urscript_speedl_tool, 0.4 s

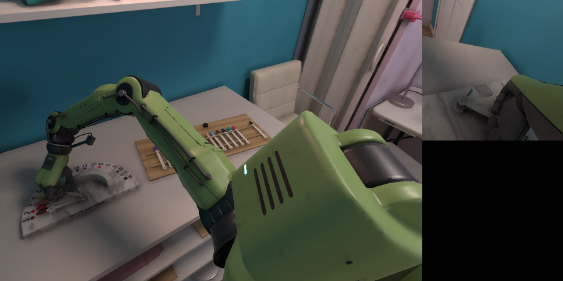R -428 628 473, 0 100 -1, -31 -1 -95, 0, tips 17 35 106, 19 56 108, 6 43 71, -10 40 63. Base. Camera 659, 3 64 77, 100 -4 0

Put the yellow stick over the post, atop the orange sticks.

speedl(in_tool([0.000, 0.000, 0.000, 0.00, 0.00, 0.00]), a=5)
rq_move(239)
set_thumb([-0.001, -0.008, 0.001])
set_index([-0.003, 0.016, 0.002])
set_middle([0.000, 0.000, 0.003])
set_ring([0.000, 0.000, 0.004])
set_base([0.000, 0.000, 0.000])
